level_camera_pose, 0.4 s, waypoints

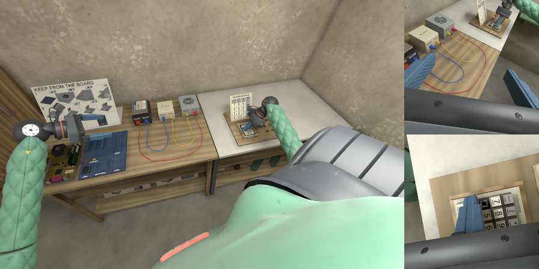R 273 781 692, -49 86 -11, -24 -1 97, 0. L -400 504 464, 74 42 53, 58 1 -82, 110. Base. Camera 841, 0 77 64, 100 0 0
R568695423451586489476499597000 L400626366574542553558501418110 B500500500

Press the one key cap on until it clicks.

R568696423451587488476500597000 L400626367574542553558501418110
